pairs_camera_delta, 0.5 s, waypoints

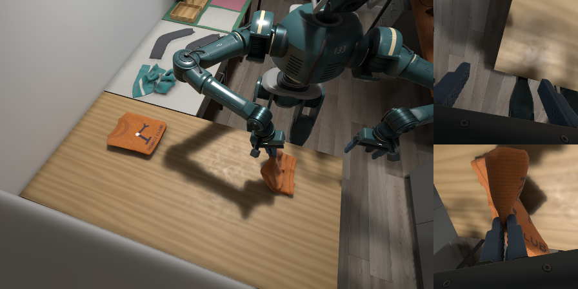R 214 35 825, 38 56 73, -88 -2 48, 6. L 550 31 823, 0 50 87, -96 -23 14, 90. Base. Camera 1673, 1 -50 -87

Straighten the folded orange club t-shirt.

R: position x=-9 y=-46 z=-74 rotation rx=+4.2 ry=-12.9 rz=+7.5 grip=+1 | L: position x=+0 y=+0 z=+0 rotation rx=+0.0 ry=-0.1 rz=+0.0 | base forward=+0 left=+0 turn_left=+0.0
